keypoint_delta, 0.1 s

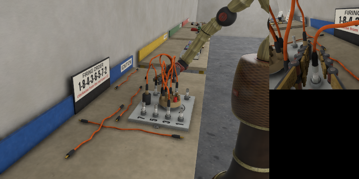R 147 454 1302, -68 15 -72, -73 0 69, 24. Base. Camera 572, 0 37 93, 100 -1 0

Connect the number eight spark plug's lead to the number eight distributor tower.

R500501500503499497496499503 B500500500
